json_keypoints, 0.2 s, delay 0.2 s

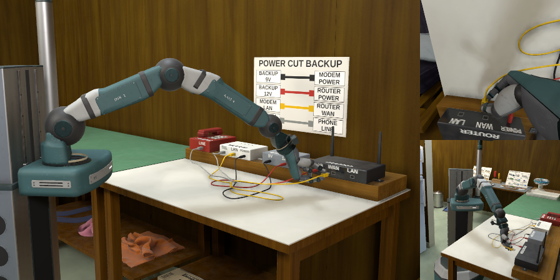R 824 224 74, 95 21 -24, -26 4 -97, 0, tips 15 37 124, 17 58 126, 7 45 63. Base. Camera 630 -1314 453, -11 98 -17, 99 11 -1
{"arm": {"points": [710.8, 198.5, 103.1, 827.0, 223.3, 83.4, 821.8, 224.1, 64.0], "thumb": [15.1, 36.6, 124.3], "index": [16.6, 57.9, 125.5], "middle": [6.9, 45.5, 62.9]}, "base": [0.0, 0.0, 0.000]}

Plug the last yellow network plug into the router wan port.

{"arm": {"points": [726.2, 219.4, 102.1, 841.3, 246.6, 79.5, 835.6, 247.1, 60.3], "thumb": [16.0, 44.7, 121.7], "index": [17.8, 49.1, 122.6], "middle": [6.9, 45.4, 62.8]}}
